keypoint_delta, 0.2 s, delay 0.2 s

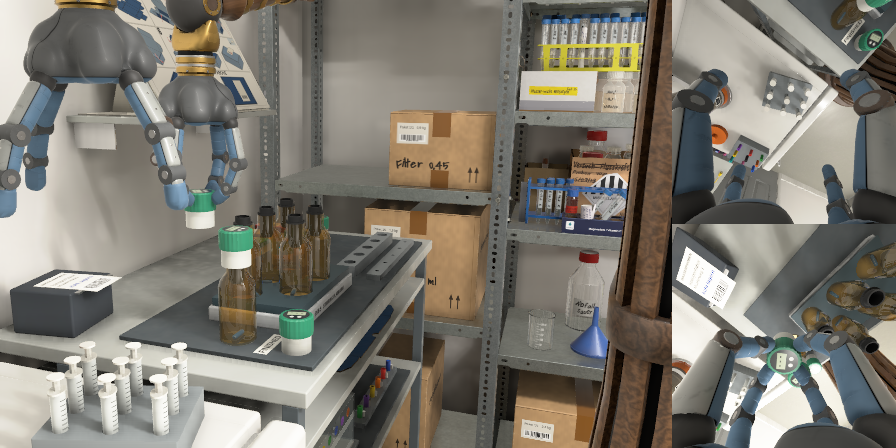R -215 167 975, -1 100 0, 94 1 -33, 44, tips 0 -31 178, 31 0 178, 0 33 178, -32 -1 178. L -254 107 667, 0 100 0, 50 0 87, 195, tips 0 110 179, 110 0 179, 0 -110 179, -110 0 179. Base. Camera 398, 0 22 98, 100 -1 0

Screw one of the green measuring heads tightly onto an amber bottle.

R552475536522501456489500544t500518491i474500486m500474486r526501487 L501499501499501499499501499 B500500500
